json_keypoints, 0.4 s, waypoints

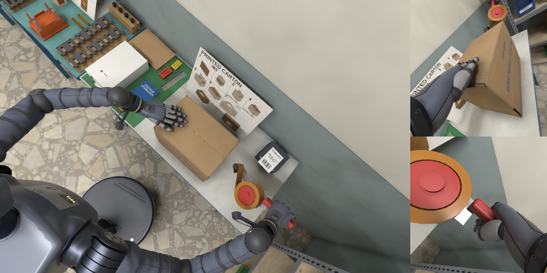R 439 -682 1108, 14 -50 -86, 98 -6 19, 0, tips 24 59 109, 21 39 77, 5 35 72, -8 30 69, -21 39 90. L 531 -103 1054, 10 -25 -96, -34 90 -27, 28, tips 56 -104 74, 26 -142 99, 4 -153 102, -18 -145 97, -40 -123 85. Base. Camera 284 -319 1969, 30 3 -95, 49 -86 13
{"right": {"points": [422.3, -622.9, 1211.0, 429.1, -681.9, 1106.3, 448.7, -683.1, 1110.1], "thumb": [23.5, 59.3, 108.6], "index": [20.8, 38.9, 76.5], "middle": [5.5, 34.7, 72.4], "ring": [-8.3, 29.8, 69.5], "little": [-21.4, 38.7, 90.4]}, "left": {"points": [518.8, -72.8, 1169.6, 522.6, -80.8, 1047.5, 538.9, -124.4, 1060.4], "thumb": [55.7, -104.0, 74.3], "index": [26.2, -141.9, 99.0], "middle": [4.0, -152.6, 102.2], "ring": [-18.0, -145.0, 97.2], "little": [-40.1, -122.8, 85.2]}, "base": [0.0, 0.0, 0.000]}

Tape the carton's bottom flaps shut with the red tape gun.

{"right": {"points": [448.2, -596.7, 1245.3, 490.7, -674.5, 1163.8, 508.5, -666.6, 1168.0], "thumb": [28.1, 77.1, 94.8], "index": [19.1, 33.5, 73.8], "middle": [5.5, 35.1, 72.0], "ring": [-8.2, 29.3, 67.0], "little": [-20.3, 38.1, 90.3]}, "left": {"points": [520.5, -74.5, 1162.6, 524.5, -84.5, 1041.9, 536.1, -115.2, 1049.6], "thumb": [55.0, -104.1, 74.6], "index": [27.2, -143.7, 95.2], "middle": [4.3, -144.1, 110.9], "ring": [-17.3, -144.8, 97.2], "little": [-39.6, -122.9, 84.4]}}
